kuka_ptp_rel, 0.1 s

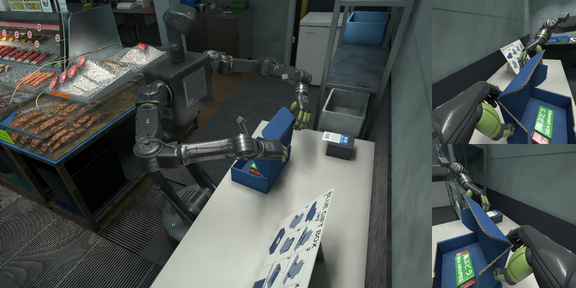R joints 80 51 -83 92 118 -45 -6, 518 -107 213, -23 47 -85, 76 63 15, 47, tips 14 14 124, 21 77 126, 4 76 125, -13 77 122, -28 79 109. L joints 66 49 -61 90 108 -56 -4, 519 126 212, -23 -47 -85, -75 64 -15, 47, tips 14 -14 125, 21 -77 125, 4 -76 126, -12 -77 122, -28 -79 109. Torso joints 438. Base. Camera 813 -859 870, -47 65 -60, 84 54 -7

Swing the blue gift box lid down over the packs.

R: PTP_REL {A1 -0.23, A2 0.75, A3 -0.50, A4 2.24, A5 -1.28, A6 1.24, A7 1.55}
R: GRIP(44.7)
L: PTP_REL {A1 -0.77, A2 0.89, A3 -0.20, A4 2.38, A5 -0.87, A6 1.13, A7 1.35}
L: GRIP(45.1)
